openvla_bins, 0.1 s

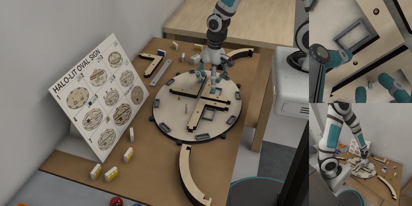R 233 -104 1323, -2 79 61, -94 -23 27, 55, tips 0 -32 147, 113 -36 129, 21 29 147, -22 31 147, -113 -36 129. Base. Camera 786, -1 -80 -60

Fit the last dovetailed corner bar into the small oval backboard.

128 122 123 128 128 128 90 128 129 128 128 128 128 127 127 128 129 127 128 128 128 128 128 128 128
